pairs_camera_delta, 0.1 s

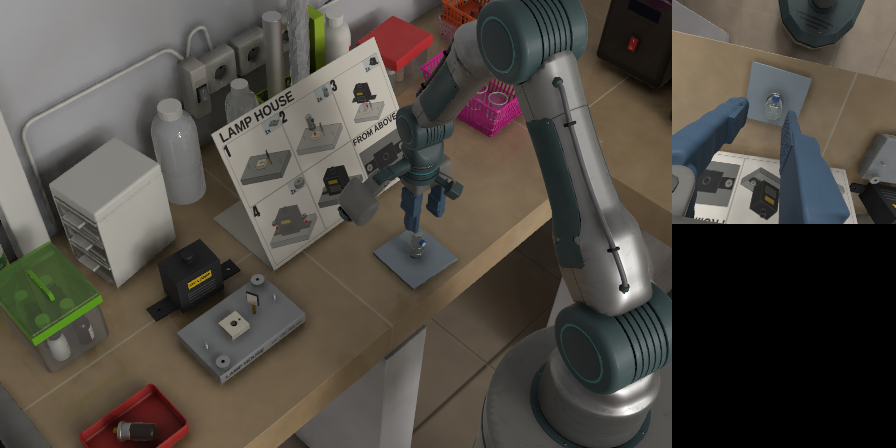R 145 -3 1616, -1 66 75, -79 46 -41, 44. Camera 1328, 0 -66 -75

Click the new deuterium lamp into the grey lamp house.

position x=+0 y=+3 z=+3 rotation rx=+0.4 ry=+0.1 rz=-0.1
